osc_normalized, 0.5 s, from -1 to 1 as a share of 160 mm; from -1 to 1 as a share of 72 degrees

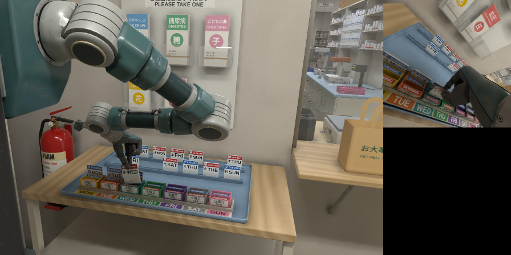R 388 -85 120, 5 -16 -99, 99 -15 7, 0, tips 15 38 124, 16 53 126, 7 45 62, -10 43 56, -22 42 51. Base. Camera -476 -450 527, 94 17 -28, 19 -98 3

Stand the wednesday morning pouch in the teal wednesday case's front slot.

[-0.003, -0.013, -0.077, 0.086, 0.004, 0.000, 1.00, 0.000, 0.000, 0.000, 0.000, 0.000, 0.000, 0.000, 0.000, 0.000, 0.000, 0.000, 0.000, 0.000, 0.000, 0.000, 0.000, 0.000, 0.000]
